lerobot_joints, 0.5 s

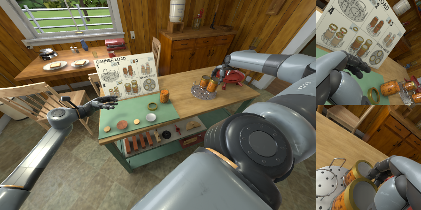R joints 104 123 -126 82 105 -36 2, 385 -774 151, 1 0 -100, 86 -50 1, 63, tips 16 6 124, 27 87 125, 6 85 124, -14 43 56. L joints 44 30 -45 71 -58 47 -158, 577 -99 165, -47 -87 -12, -85 42 31, 88, tips 17 6 124, 28 -99 125, 6 -99 125, -17 -99 121. Torso joints 607. Base. Head -37 46. Camera 115 -49 563, 55 -42 -72, -60 -80 0
{"right_j1.pos": 103.5, "right_j2.pos": 123.5, "right_j3.pos": -126.4, "right_j4.pos": 81.8, "right_j5.pos": 104.6, "right_j6.pos": -36.0, "right_j7.pos": 2.4, "right_grip.pos": 65, "right_thumb_x.pos": 16.4, "right_thumb_y.pos": 6.3, "right_thumb_z.pos": 123.8, "right_index_x.pos": 27.2, "right_index_y.pos": 86.8, "right_index_z.pos": 124.6, "right_middle_x.pos": 5.6, "right_middle_y.pos": 84.6, "right_middle_z.pos": 124.0, "right_ring_x.pos": -13.6, "right_ring_y.pos": 43.0, "right_ring_z.pos": 56.2, "left_j1.pos": 43.9, "left_j2.pos": 29.8, "left_j3.pos": -45.2, "left_j4.pos": 70.8, "left_j5.pos": -58.4, "left_j6.pos": 46.7, "left_j7.pos": -158.0, "left_grip.pos": 92, "left_thumb_x.pos": 16.8, "left_thumb_y.pos": 6.0, "left_thumb_z.pos": 123.6, "left_index_x.pos": 28.3, "left_index_y.pos": -98.8, "left_index_z.pos": 124.7, "left_middle_x.pos": 5.6, "left_middle_y.pos": -98.8, "left_middle_z.pos": 124.5, "left_ring_x.pos": -17.3, "left_ring_y.pos": -98.9, "left_ring_z.pos": 121.1, "t1.pos": 607.5, "forward.pos": 0.0, "left.pos": 0.0, "turn_left.pos": 0.0, "pan.pos": -37.0, "tilt.pos": 46.1}

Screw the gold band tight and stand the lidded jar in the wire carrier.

{"right_j1.pos": 96.0, "right_j2.pos": 119.6, "right_j3.pos": -126.0, "right_j4.pos": 79.2, "right_j5.pos": 111.4, "right_j6.pos": -30.6, "right_j7.pos": -1.3, "right_grip.pos": 50, "right_thumb_x.pos": 19.3, "right_thumb_y.pos": 39.3, "right_thumb_z.pos": 118.9, "right_index_x.pos": 26.1, "right_index_y.pos": 69.1, "right_index_z.pos": 123.0, "right_middle_x.pos": 4.6, "right_middle_y.pos": 70.9, "right_middle_z.pos": 121.1, "right_ring_x.pos": -13.4, "right_ring_y.pos": 42.6, "right_ring_z.pos": 56.6, "left_j1.pos": 43.8, "left_j2.pos": 30.0, "left_j3.pos": -45.1, "left_j4.pos": 70.9, "left_j5.pos": -58.3, "left_j6.pos": 46.7, "left_j7.pos": -158.0, "left_grip.pos": 92, "left_thumb_x.pos": 16.9, "left_thumb_y.pos": 6.1, "left_thumb_z.pos": 123.7, "left_index_x.pos": 28.5, "left_index_y.pos": -98.7, "left_index_z.pos": 125.2, "left_middle_x.pos": 5.6, "left_middle_y.pos": -99.0, "left_middle_z.pos": 124.5, "left_ring_x.pos": -17.0, "left_ring_y.pos": -98.9, "left_ring_z.pos": 121.1, "t1.pos": 607.5, "forward.pos": 0.0, "left.pos": 0.0, "turn_left.pos": 0.0, "pan.pos": -36.9, "tilt.pos": 46.1}
